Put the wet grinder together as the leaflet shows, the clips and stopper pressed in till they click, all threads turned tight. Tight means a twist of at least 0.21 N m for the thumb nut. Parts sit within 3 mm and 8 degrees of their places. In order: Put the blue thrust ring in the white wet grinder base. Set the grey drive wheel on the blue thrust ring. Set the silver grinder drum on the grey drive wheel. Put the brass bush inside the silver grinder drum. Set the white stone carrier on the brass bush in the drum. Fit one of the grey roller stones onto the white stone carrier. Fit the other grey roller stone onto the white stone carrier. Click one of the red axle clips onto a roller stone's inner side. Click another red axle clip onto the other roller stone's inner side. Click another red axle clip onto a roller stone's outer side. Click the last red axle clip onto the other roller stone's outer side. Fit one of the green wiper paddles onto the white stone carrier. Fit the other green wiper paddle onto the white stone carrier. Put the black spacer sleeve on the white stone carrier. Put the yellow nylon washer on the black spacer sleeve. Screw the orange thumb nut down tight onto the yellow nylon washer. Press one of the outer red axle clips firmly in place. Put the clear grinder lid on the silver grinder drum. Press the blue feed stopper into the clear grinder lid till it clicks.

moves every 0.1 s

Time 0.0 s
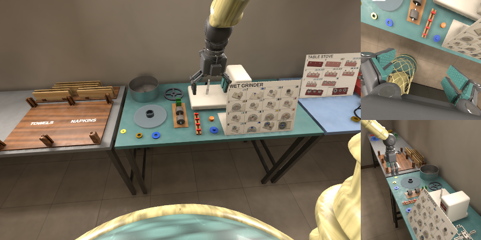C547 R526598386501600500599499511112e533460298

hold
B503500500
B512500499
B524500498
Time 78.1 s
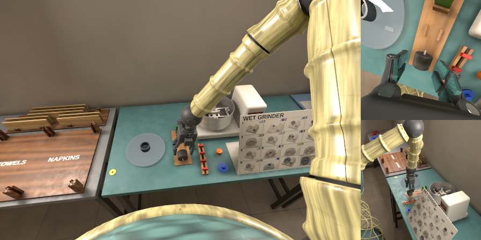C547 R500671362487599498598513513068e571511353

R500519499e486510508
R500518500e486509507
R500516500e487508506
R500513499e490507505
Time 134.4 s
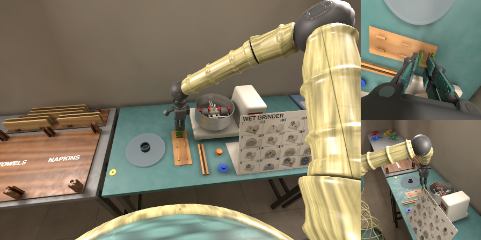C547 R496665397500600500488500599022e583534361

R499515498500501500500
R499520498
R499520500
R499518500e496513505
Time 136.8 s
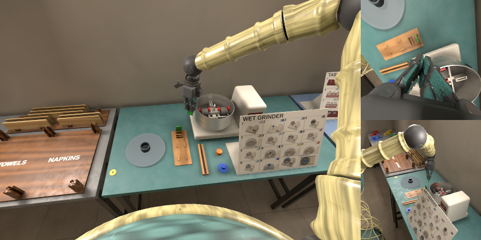C547 R509639405500600500551500586005e594518350

R531474537500533499500e509491491
R533486543500532500500
R536495544500532500500
R538499543500532499500
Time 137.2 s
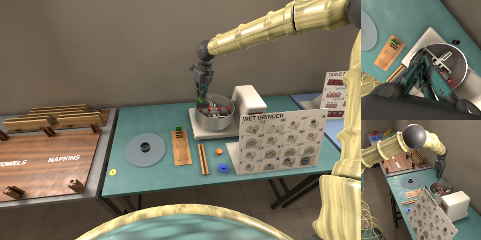C547 R526631425500600499589501546005e598516347

R540502540500531499500e501507503
R540505535501529499500e504510504
R533513526501521499500
R523520518501511500500
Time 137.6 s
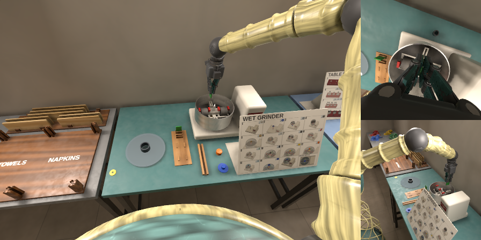C547 R541635439500600500599500511005e598520349

R511525509
R502524503
R498521499
R499516498
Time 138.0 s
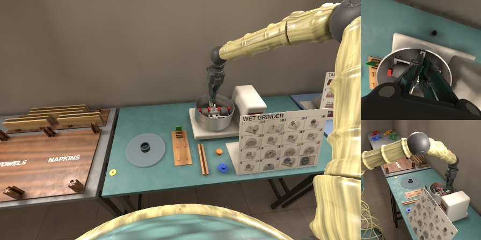C547 R543645440500600500600500510005e598526352

R500508499
Re502504501
hold
hold
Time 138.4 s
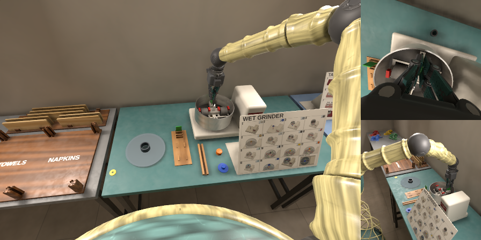C547 R543646440500600500599500510005e598527353

hold
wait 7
R500500499
R500501499500501500500
R500503499
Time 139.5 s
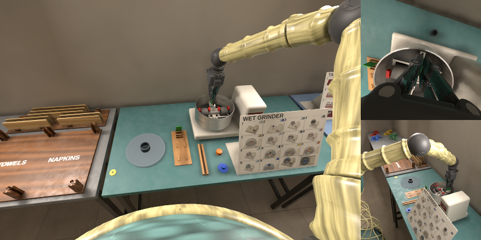C547 R543647440500600500600500509005e598527353

R500505500
R500505500
R500505500
R499505499500499500500
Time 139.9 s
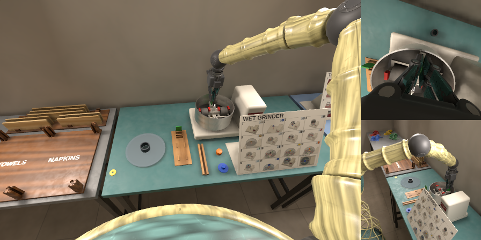C547 R543649440500600500600500509005e597528353

R499505499
R498505499500498499500
R498505500500497499500
R498505500
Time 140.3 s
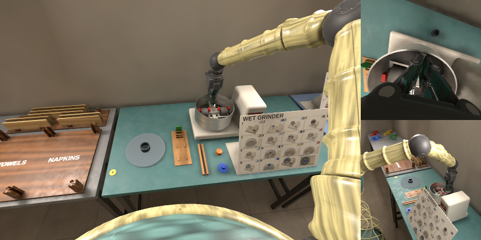C547 R543652440501600500599499513005e596529354

R498504499500499501500
R498502499500499501500
hold
hold
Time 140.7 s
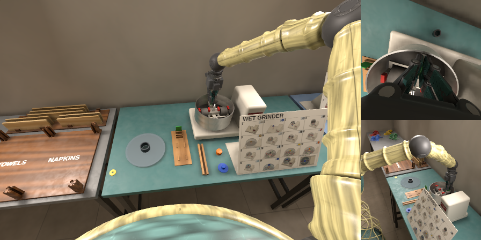C547 R542652440500600500599500514005e596530355

R499500500500500500516
hold
hold
R500499499
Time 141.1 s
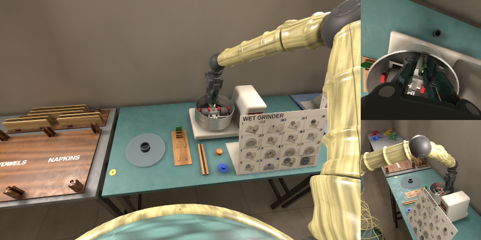C547 R542653440500600500599500514022e596530355

R500498499
R500493500
R500485500e503494496
R499475500e505489493
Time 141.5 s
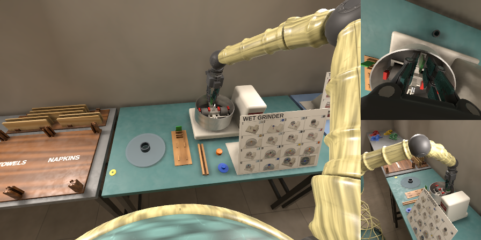C547 R542648440500600500599500514022e597528354

R498467498500499500500e504485492
R489466492500492500500e502482491
R479473485500485499500e500485493
R468485478500477499500
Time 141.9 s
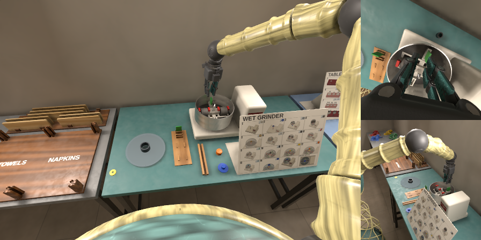C547 R538637437500600500597500525022e598522350

R461496474500471500500
R459503472500468500500e493499502
R459505472500467500500e492502504
R458507472500467500500e490504506
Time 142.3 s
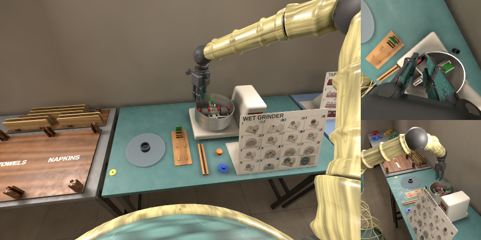C547 R519637423501600501571499570022e595520351

R457509473500468501500e487506508
R461518474500468501500e486510510
R466526476500467500500e486517513
R471534479500467500500
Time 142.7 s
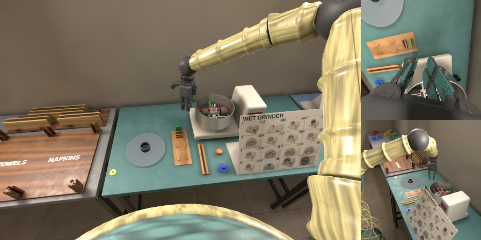C547 R503646413501600501530499595022e589524355

R476539481500468501500
R480539483500471501500
R484535486500475500500e490524512
R489526490500485500500
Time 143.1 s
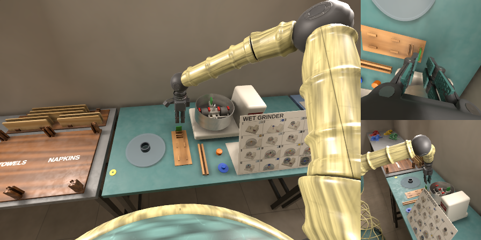C547 R495662406500600500490500599022e583534361

R493518493
R497508496
R499502498
hold
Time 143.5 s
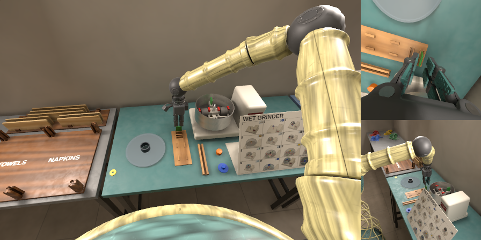C547 R494665405500600500489500599022e581537362

hold
hold
hold
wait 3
R500507500
